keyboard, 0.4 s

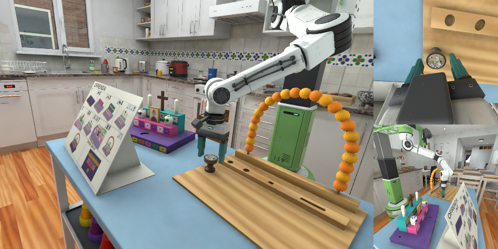R 101 310 634, 1 100 0, 84 -1 -55, 68. Base. Camera 375, 2 30 95, 100 -6 0

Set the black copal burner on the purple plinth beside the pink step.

> f10
